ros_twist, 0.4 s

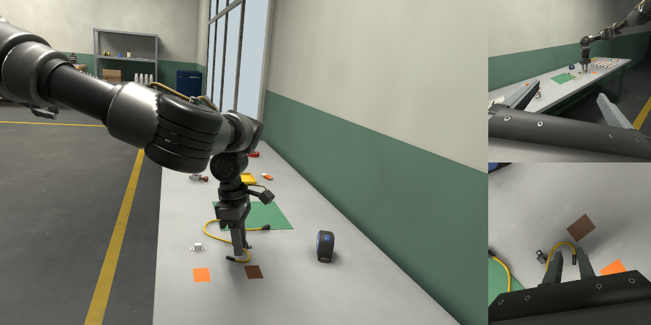R 373 -635 39, 4 -20 -98, -98 -19 0, 27. L 529 120 255, -1 -100 -7, -94 3 -35, 110. Camera -288 -905 468, 88 37 -29, 41 -91 9

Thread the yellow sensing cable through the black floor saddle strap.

right_twist: {linear: {x: -0.013, y: 0.005, z: -0.021}, angular: {x: -0.02, y: -0.01, z: -0.07}}
right_gripper: {position: 0.027}
left_twist: {linear: {x: 0.000, y: 0.000, z: 0.000}, angular: {x: 0.00, y: 0.00, z: 0.00}}
left_gripper: {position: 0.110}
